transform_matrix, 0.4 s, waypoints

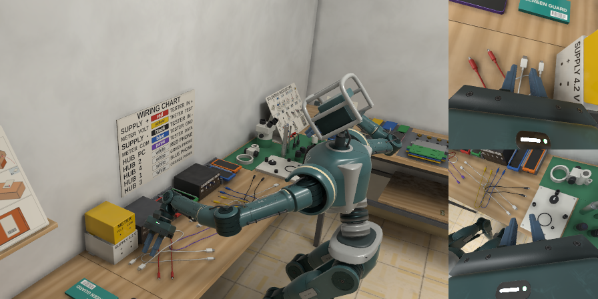R 292 -390 259, 54 39 -74, 59 -81 -1, 26. L 510 550 52, 0 68 -73, 100 -2 -1, 26. Base. Camera -373 1526 1087, 46 -78 -43, -85 -53 4
right matrix: 0.605 0.586 0.539 0.292 0.433 -0.810 0.395 -0.390 0.668 -0.006 -0.744 0.259; gripper: 0.026
left matrix: 0.023 1.000 0.004 0.510 0.734 -0.020 0.679 0.550 0.679 -0.013 -0.734 0.052; gripper: 0.026
base: 0.000 0.000 0.000

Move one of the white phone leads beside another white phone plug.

right matrix: 0.605 0.586 0.539 0.292 0.434 -0.810 0.395 -0.390 0.668 -0.005 -0.744 0.259
left matrix: 0.024 1.000 0.001 0.513 0.740 -0.019 0.672 0.581 0.672 -0.015 -0.740 0.011
